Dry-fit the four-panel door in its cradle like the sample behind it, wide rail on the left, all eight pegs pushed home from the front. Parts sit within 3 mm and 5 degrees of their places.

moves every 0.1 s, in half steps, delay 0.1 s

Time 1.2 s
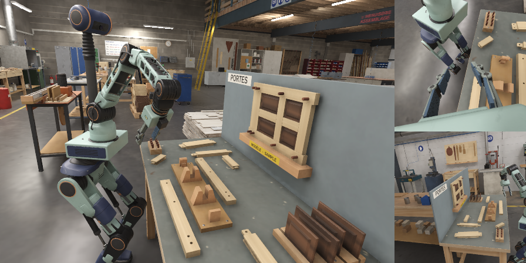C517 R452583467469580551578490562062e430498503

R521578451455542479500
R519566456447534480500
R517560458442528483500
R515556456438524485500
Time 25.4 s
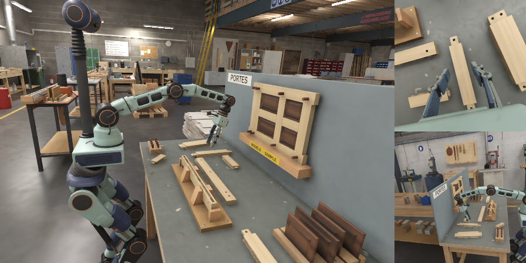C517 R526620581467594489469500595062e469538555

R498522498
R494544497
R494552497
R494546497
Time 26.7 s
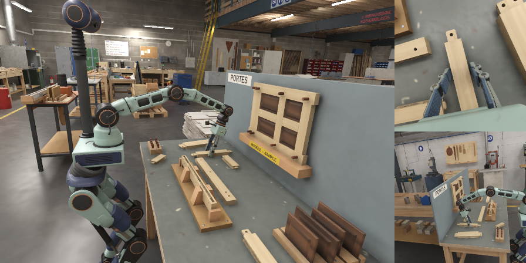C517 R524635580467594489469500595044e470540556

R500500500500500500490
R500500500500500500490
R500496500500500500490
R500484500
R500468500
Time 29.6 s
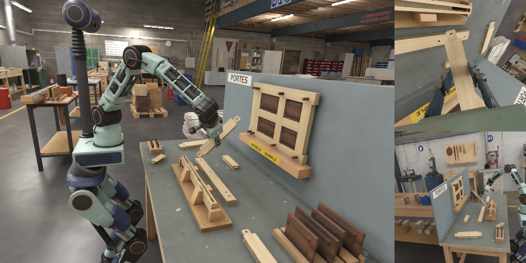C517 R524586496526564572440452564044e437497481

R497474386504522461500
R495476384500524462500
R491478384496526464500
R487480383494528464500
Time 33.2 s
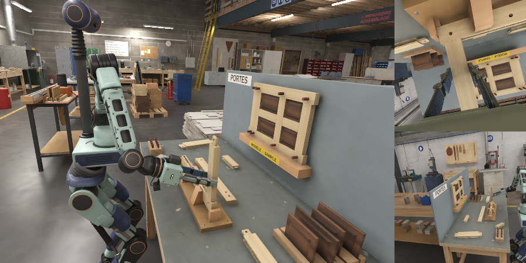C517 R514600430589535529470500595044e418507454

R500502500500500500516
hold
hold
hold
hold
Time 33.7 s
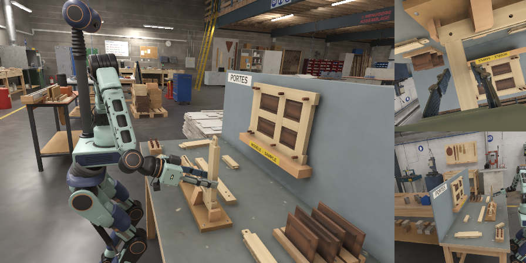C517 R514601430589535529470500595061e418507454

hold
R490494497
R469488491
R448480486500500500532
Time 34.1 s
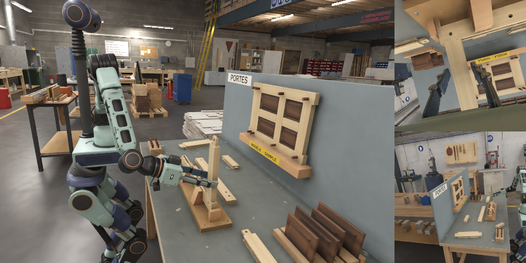C517 R512600429589535529470500595061e417506455

R436476483
R434478505496492504500
R435488544493478513500
R457498581490468517500
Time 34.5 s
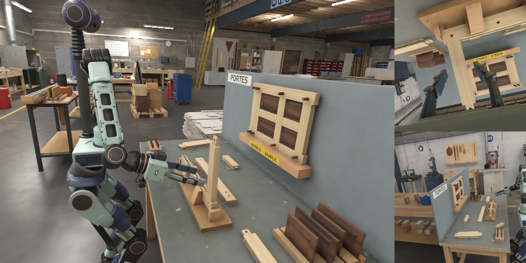C517 R499595429587537531466501594089e411500459

R492508606486462518500
R519514617482460516500
R530514619481462514500
R533512617479462512500
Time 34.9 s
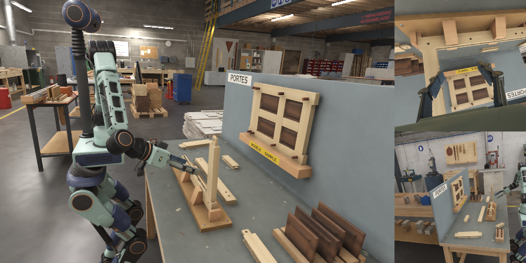C517 R497597451571552548442506581093e416494469

R535512615479462508500
R535510615477462507500
R535506615476460505500
R533504615476458503500
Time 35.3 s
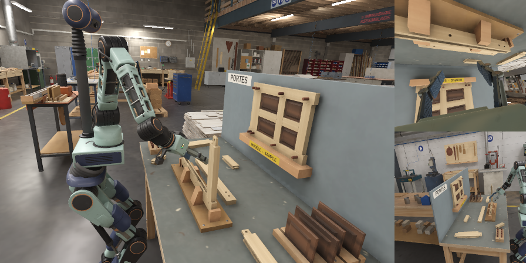C517 R504599477553564556421514559093e422489480

R531504617474456499500
R530502617473454497500
R525500616473454495500
R523500614473454493500
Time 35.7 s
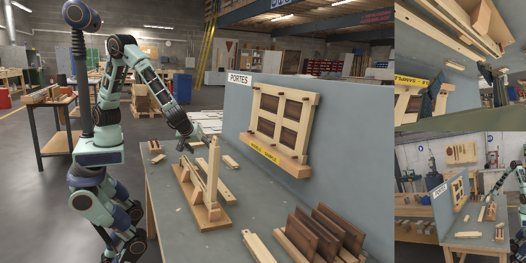C517 R510600503534575557406523525093e427487490

R519498617475452491500
R518500619475450491500
R515500617475448489500
R511500617474448487500
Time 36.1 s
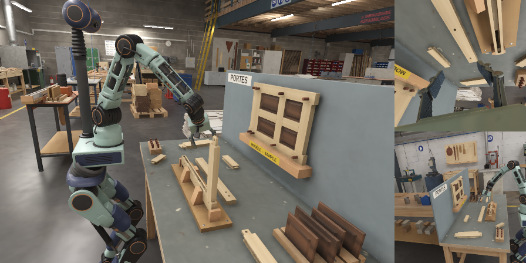C517 R514599528519584551406531484093e432486501

R507500618476448485500
R505502616476448485500
R503504618476446485500
R501506617478448482500
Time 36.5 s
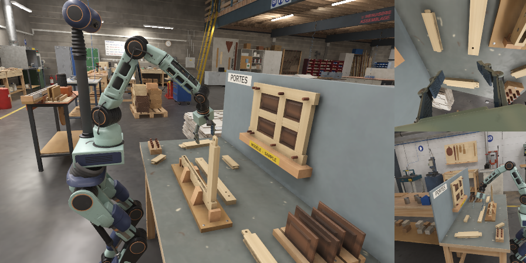C517 R515600554510591540425534443093e437487512

R497508619480446480500
R494512620479446478500
R493516618477446478500e516514571
R491518618479446478500e515516575
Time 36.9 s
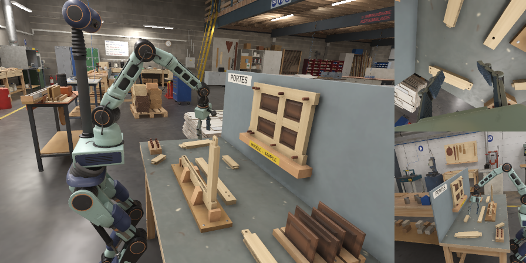C517 R514602580510595529460530413093e441490526

R491522618479446478500
R490526610481446476500
R490532608481446474500
R489540600483448474500
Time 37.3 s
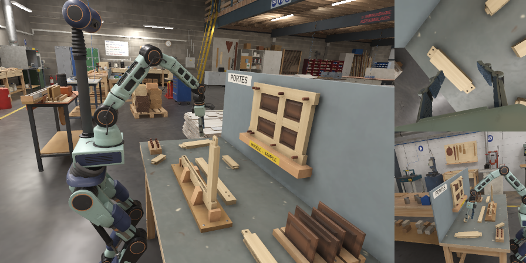C517 R511607605516597519504519402093e444496542

R492548589483450474500
R495548565485456476500
R500542536490466481500
R502530514497480488500
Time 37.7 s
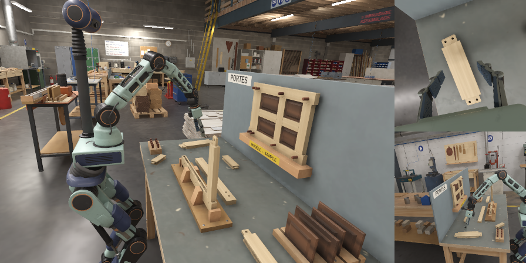C517 R509618623528595515541503409093e444502555

R502512502499492494500
hold
hold
hold
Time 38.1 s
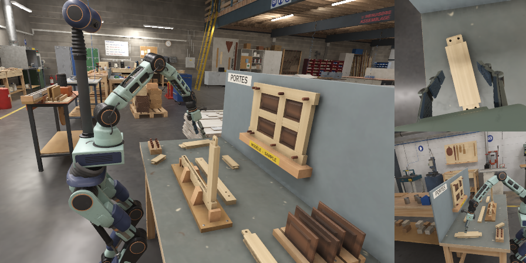C517 R510620623530594516547500412092e444502556

hold
R504524502
R509546505500502502500
R511554505
R509546505
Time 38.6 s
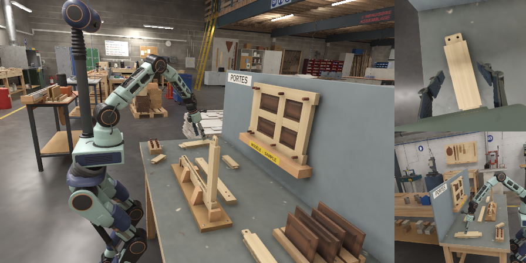C517 R511627624530594515546500411093e447507558

R506542503502500500500
R504536504
R504520500
hold
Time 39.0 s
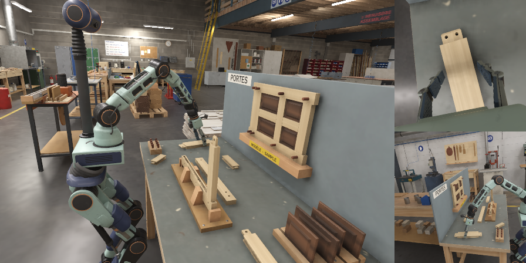C517 R512635625529594516546501411093e450511561

R500500500
R500500500500500500460
R500500500500500500460
R500500500500500500460
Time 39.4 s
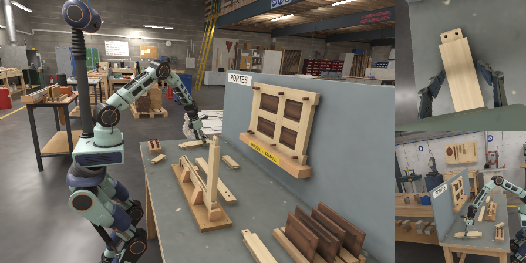C517 R512635625530594516546501411088e450511561

R500500500500500500460
R500500500500500500490
R500500500500500500490
R500496500500500500490
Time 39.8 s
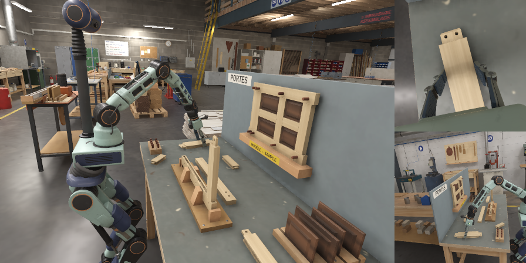C517 R512635625530594516546501411074e450511561

R500472500
R500442500
R498418498e477462478
R498408498
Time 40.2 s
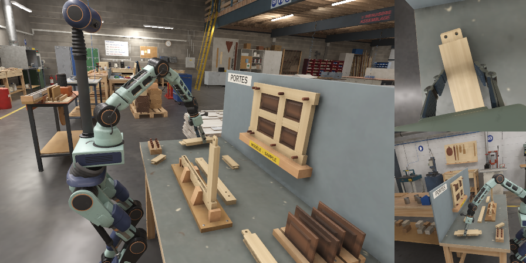C517 R512625625530594516546501411074e447506557

R498400500
R500398500
R500412498
R500432500
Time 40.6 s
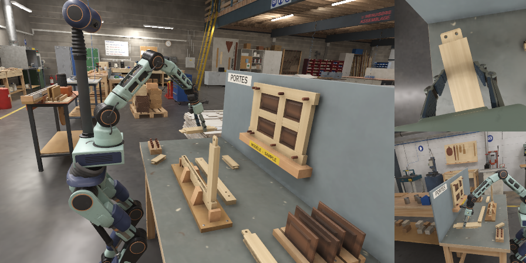C517 R512604624530594516546501411074e442498551

R500464500
hold
R500498500
hold
hold
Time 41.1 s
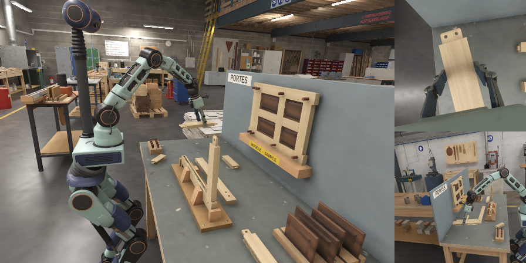C517 R512599625530594516546501411074e441496550

B499499500
B498496500
B497493500
B496490500
B494487500
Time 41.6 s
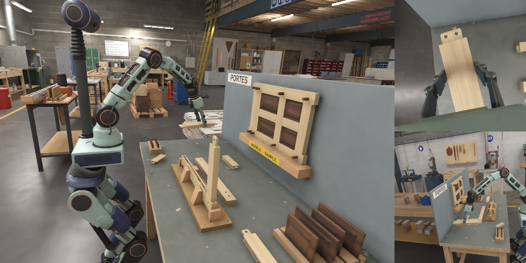C517 R512599622530594516546501411074e440496547

B492485500
B491482500
B491480500
B490477500
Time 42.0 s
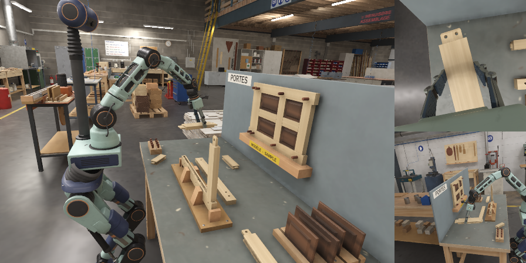C517 R511599615530594516546501411074e439496539

B488475500
B487472500
B486471500
B485469500
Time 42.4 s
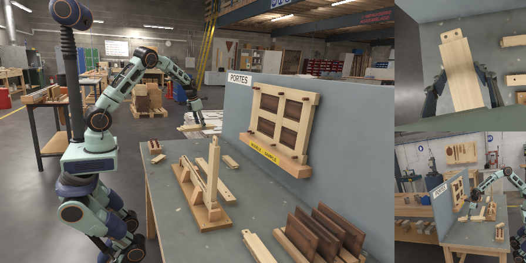C517 R509599602530594516546501411074e438496526

B484467500
B484466500
B483464500
B483463500
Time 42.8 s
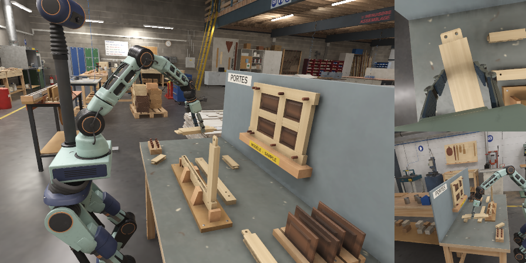C517 R507599586530594516546501411074e436496509

B482462500
B482461500
B482461500
B481461500
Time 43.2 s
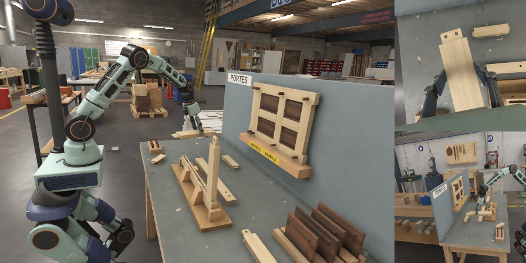C517 R505599568530594516546501411074e433496491

B481461500
B482461500
B482460500
B482461500
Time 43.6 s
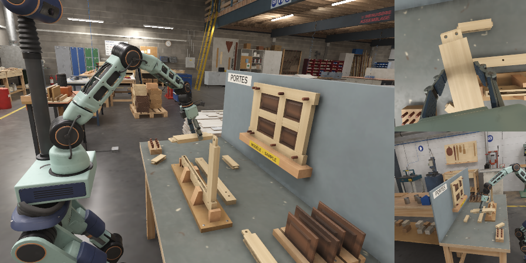C517 R503599549530594516546501411074e431496472

B482462500
B482463500
B483464500
B484466500
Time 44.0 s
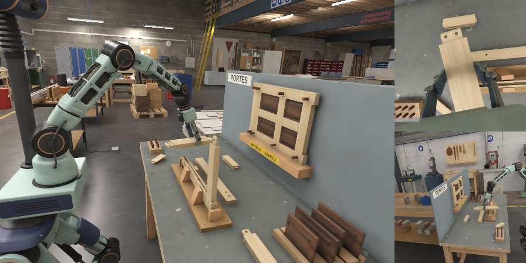C517 R500599530530594516546501411074e429496454

B484467500
B485469500
B486470500
B487472500
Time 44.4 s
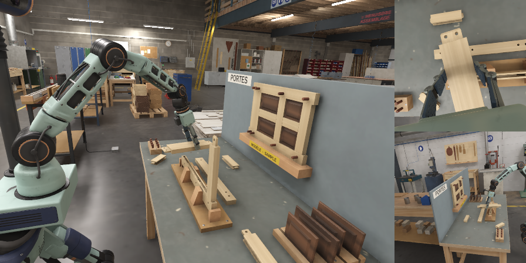C517 R498599515530594517546501411074e427496439

B488474500
B489476500
B490479500
B491482500
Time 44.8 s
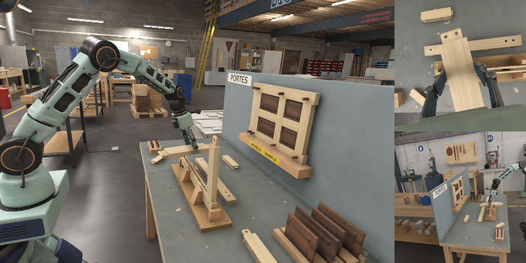C517 R497599503530594516546501411074e425496427

B493484500
B494486500
B495490500
B496493500
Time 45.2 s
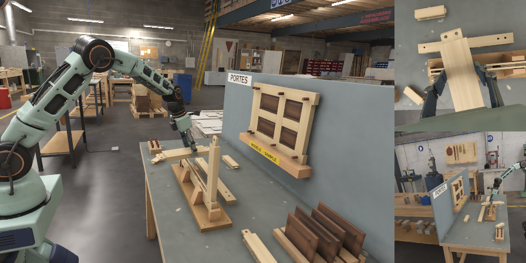C517 R496599495530594516546501411074e424496420

B498495500
hold
hold
hold
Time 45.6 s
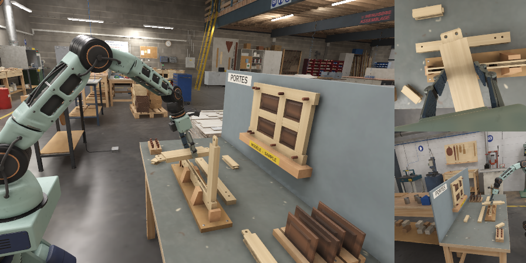C517 R496599493530594516546501411074e424496419

hold
hold
R497480506514512502500
R496460515530524503500
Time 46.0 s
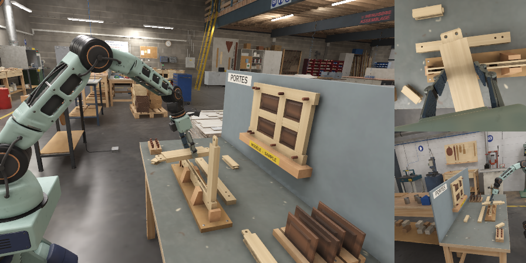C517 R496599494530594517545502411074e424496418

R492452519541534505500
R491460527545540509500
R493466531544544511500
R493470529542544513500
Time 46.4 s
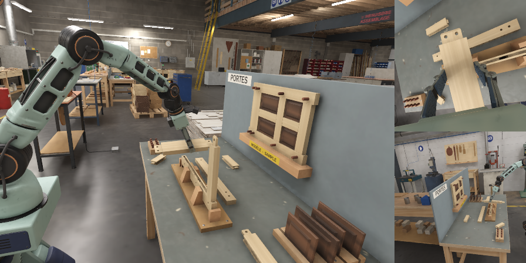C517 R494590499532587537519532407074e419490412

R491472527540546518500
R493476527538546520500
R493476527537546520500
R491480525537546522500
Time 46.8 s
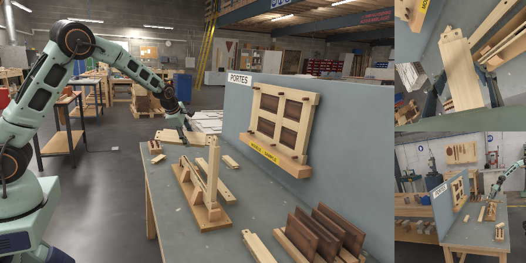C517 R493584505537579550481559421074e415488411

R493480523537546522500
R492482521539546524500
R492484519539544524500
R494486517537546524500
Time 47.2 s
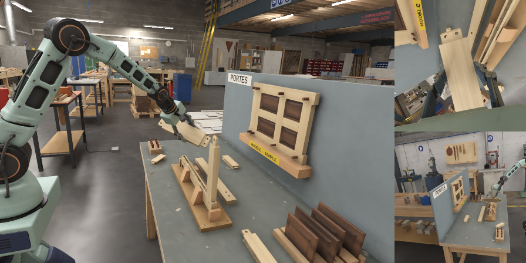C517 R491580510542571557446570453074e411486412

R492486517537546522500
R492488517539546522500
R493490513541546522500
R495492511540544520500
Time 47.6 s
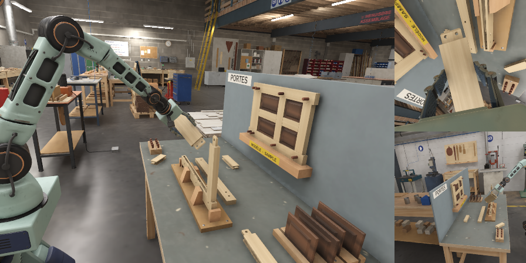C517 R490578513552562559425566497074e405485416

R493492511540544518500e480500520
R493494509540546516500e480502522
R493496509540546516500e487504524
R493498505540546514500e493508523
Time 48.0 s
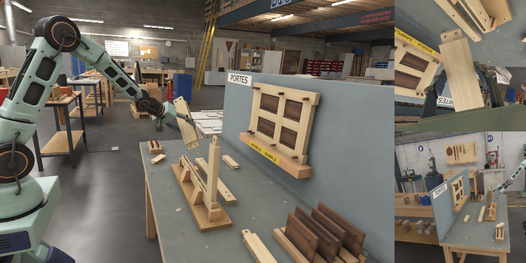C517 R488577515565552556424549542074e401485421

R494500505542546511500
R494502503541548509500
R494506501541548507500
R494508501541548503500
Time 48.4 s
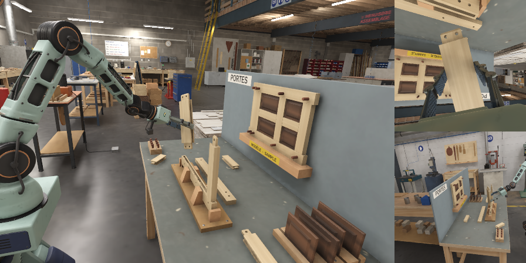C517 R487577516579542545443524578074e400489428

R496514498536544502500
R498518498528534501500
R500512498516520498500
R500504498506506499500
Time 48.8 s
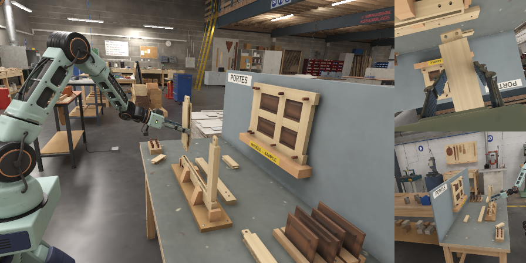C517 R486581515589534529469502595074e401494437

hold
hold
hold
hold
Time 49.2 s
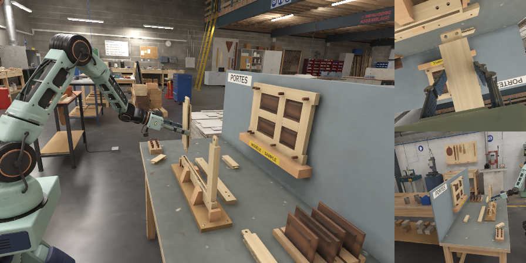C517 R486581515590534528470501595074e401494437

R500498502
R500496502
hold
hold
hold
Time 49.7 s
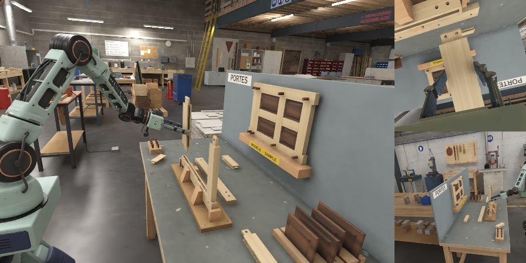C517 R486580515590534528470501595074e401494437

R502522498
R502544496
R504550498500500498500
R502540498
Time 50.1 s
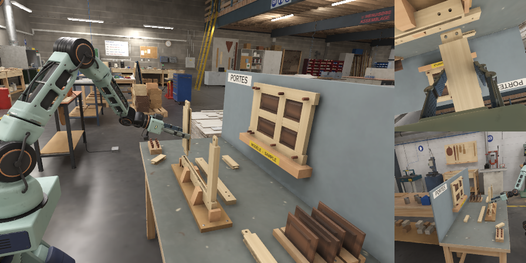C517 R487588515590533528469501595074e403498440

R500530498
R500526498
R500522500
R500520500
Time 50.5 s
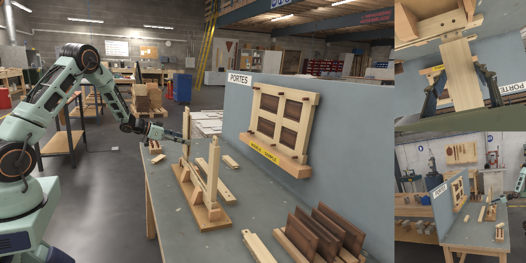C517 R487594515590533528469501595075e405501443

R500512500
hold
hold
R500508500
R500516500
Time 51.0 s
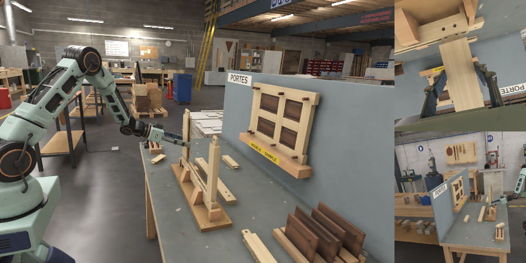C517 R487596515590533528469501595074e405502444

R500520500
R498520500
R498512500
hold
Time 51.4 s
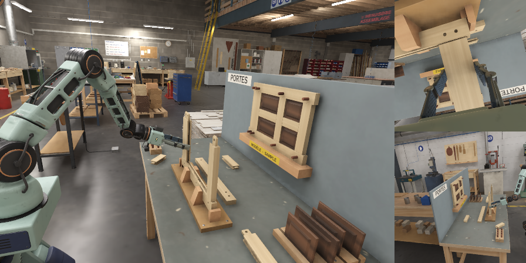C517 R487600515590533528470501595075e406505446

hold
R500502500500500502515
hold
hold
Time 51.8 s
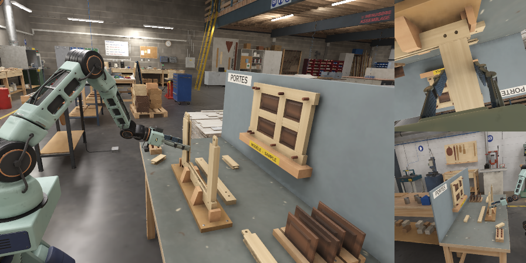C517 R487600515590534528469501595083e406505446

hold
hold
hold
R487496495
R467488490
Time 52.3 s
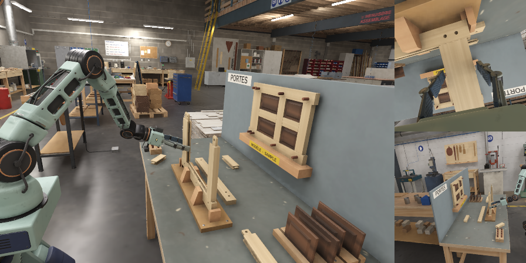C517 R486600514590534528469501595090e406504446

R450482482500500500472
R444480472498502500500
R456488449493502505500
R482500411485502512500
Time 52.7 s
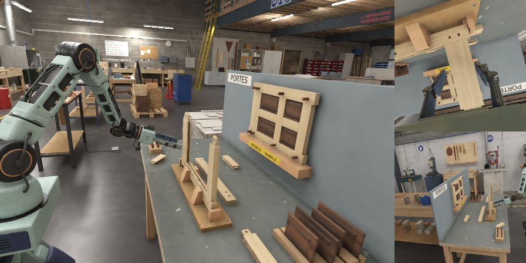C517 R475596507589536527470503595067e400497441

R507510386480502516500
R523518381478500517500
R531524382478500517500
R535524383478500515500
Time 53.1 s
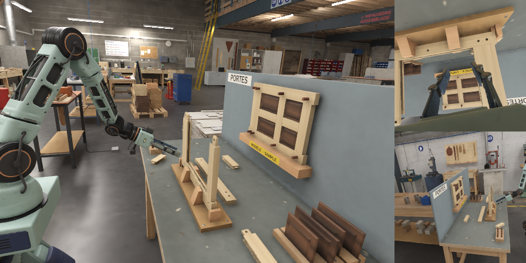C517 R479600482584549521469514594062e400489428

R537524385475498513500
R539524383475498513500
R541526385475496513500
R543526386475494513500
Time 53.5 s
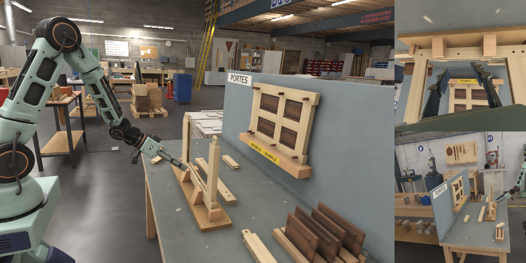C517 R488605457579560513464528589062e403485418

R543526386473494513500
R545524386473492513500
R546524388471490513500
R548524388469488514500
